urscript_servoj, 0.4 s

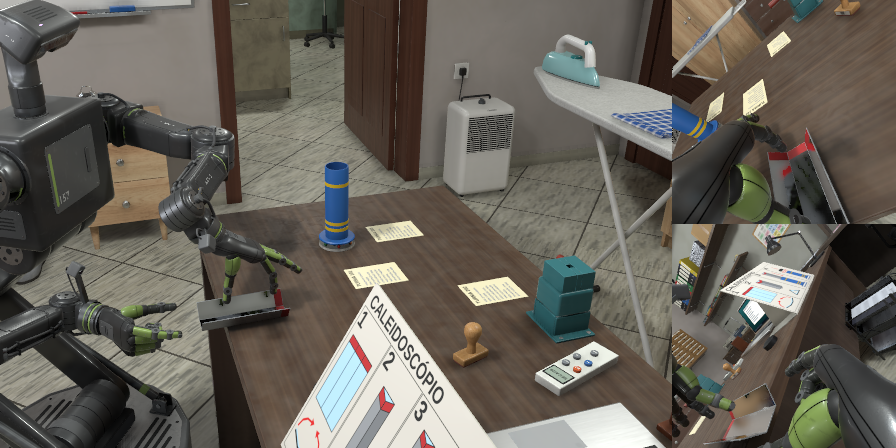R joints 15 54 -78 132 116 83 7, 384 -171 22, 85 53 -5, 53 -85 0, 58, tips 15 -3 124, 15 96 125, 6 44 74, -10 40 66, -21 39 59. L joints 86 -10 -90 71 50 -107 113, 511 -88 56, 3 2 -100, -79 -61 -3, 96, tips 15 -1 124, 21 -93 125, 5 -153 102, -18 -145 98, -39 -123 85. Torso joints 287. Base. Camera 991 -1218 796, -23 87 -44, 97 26 0
servoj([0.2625, 0.9366, -1.3660, 2.2956, 2.0201, 1.4547, 0.1140]) # right
rq_move(101) # right
set_thumb([0.015, -0.003, 0.124]) # right
set_index([0.015, 0.096, 0.125]) # right
set_middle([0.006, 0.044, 0.074]) # right
set_ring([-0.010, 0.040, 0.066]) # right
set_little([-0.021, 0.039, 0.059]) # right
servoj([1.4951, -0.1758, -1.5644, 1.2393, 0.8793, -1.8707, 1.9790]) # left
rq_move(0) # left
set_thumb([0.015, -0.001, 0.124]) # left
set_index([0.021, -0.093, 0.125]) # left
set_middle([0.005, -0.153, 0.102]) # left
set_ring([-0.018, -0.145, 0.098]) # left
set_little([-0.039, -0.123, 0.085]) # left
set_torso([0.287])
set_base([0.000, 0.000, 0.0000])

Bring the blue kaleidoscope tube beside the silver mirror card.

rq_move(0) # right
set_thumb([0.015, -0.012, 0.123]) # right
set_index([0.021, 0.106, 0.124]) # right
set_middle([0.004, 0.103, 0.126]) # right
set_ring([-0.015, 0.095, 0.124]) # right
set_little([-0.027, 0.087, 0.109]) # right
servoj([1.4945, -0.1753, -1.5644, 1.2402, 0.8790, -1.8703, 1.9794]) # left
rq_move(1) # left
set_thumb([0.015, -0.002, 0.125]) # left
set_index([0.021, -0.092, 0.125]) # left
set_middle([0.005, -0.153, 0.103]) # left
set_ring([-0.018, -0.144, 0.098]) # left
set_base([0.000, 0.000, -0.0001])
